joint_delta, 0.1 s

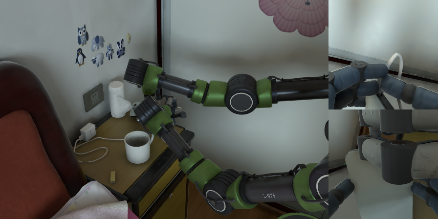R joints -20 70 33 -53 -104 -109, 751 -93 62, -10 -24 -97, -38 91 -18, 67, tips 0 -43 145, 12 40 146, -12 41 147. L joints -14 41 76 40 -103 -41, 693 -122 64, 23 -95 -21, -30 13 -94, 0, tips 0 6 125, 12 -4 132, -12 -11 133. Torso joints 150. Camera 128 825 827, 44 -69 -58, -84 -54 -1

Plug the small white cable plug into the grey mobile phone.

R500496508498493496485t500527495i500479497m500478496 L505508483499505492500t500490494i500512491m500512491
